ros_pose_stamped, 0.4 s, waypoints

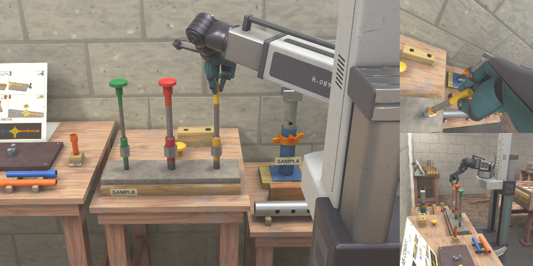R 493 405 1086, 0 0 -100, 88 -48 0, 9, tips 14 35 122, 24 59 122, 6 59 121, -8 28 68, -16 30 59. Base. Camera -830 449 1566, 90 1 -43, 0 -100 -2
pose: {position: {x: 0.4926, y: 0.4051, z: 1.0863}, orientation: {x: -0.860, y: -0.511, z: 0.002, w: 0.000}}
gripper: {position: 0.0090}
thumb: {thumb_x: 0.0138, thumb_y: 0.0352, thumb_z: 0.1216}
index: {index_x: 0.0239, index_y: 0.0592, index_z: 0.1222}
middle: {middle_x: 0.0059, middle_y: 0.0593, middle_z: 0.1215}
ring: {ring_x: -0.0080, ring_y: 0.0283, ring_z: 0.0683}
little: {little_x: -0.0161, little_y: 0.0299, little_z: 0.0588}
base: {forward: 0.0000, left: 0.0000, turn_left: 0.000}

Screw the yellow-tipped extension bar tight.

pose: {position: {x: 0.4942, y: 0.4059, z: 1.0872}, orientation: {x: -0.950, y: -0.312, z: 0.003, w: -0.006}}
gripper: {position: 0.0095}
thumb: {thumb_x: 0.0130, thumb_y: 0.0350, thumb_z: 0.1217}
index: {index_x: 0.0244, index_y: 0.0597, index_z: 0.1223}
middle: {middle_x: 0.0059, middle_y: 0.0596, middle_z: 0.1208}
ring: {ring_x: -0.0080, ring_y: 0.0291, ring_z: 0.0696}
little: {little_x: -0.0160, little_y: 0.0299, little_z: 0.0598}
base: {forward: 0.0000, left: -0.0004, turn_left: 0.000}
